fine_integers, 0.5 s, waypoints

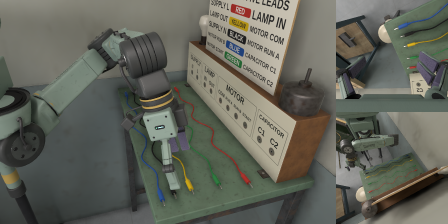R 606 -154 129, 26 -20 -95, 28 95 -12, 120. Base. Camera 511 -536 504, 15 84 -52, 98 -17 1
60565,-15439,12873,3845,28220,-2324,11993,0,0,0

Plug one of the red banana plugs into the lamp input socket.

60439,-11595,13885,1680,29252,-201,11992,0,-1,0
